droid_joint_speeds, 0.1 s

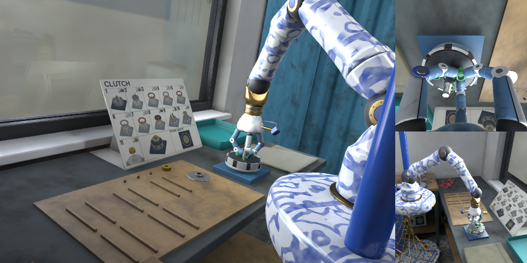R joints -9 49 -15 93 17 40 -107, 571 -12 72, 1 0 -100, -5 100 0, 12, tips 0 -15 132, 11 7 132, -12 6 132. Torso joints 529. Base. Camera -345 534 426, 90 -36 -27, -33 -93 13

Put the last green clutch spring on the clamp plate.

[0.00, 0.02, 0.00, -0.01, 0.00, 0.00, 0.00, 1.00, 0.000, 0.000, 0.000, 0.000, 0.000, 0.000, 0.000, 0.000, 0.000, 0.000, 0.000, 0.000, 0.00]
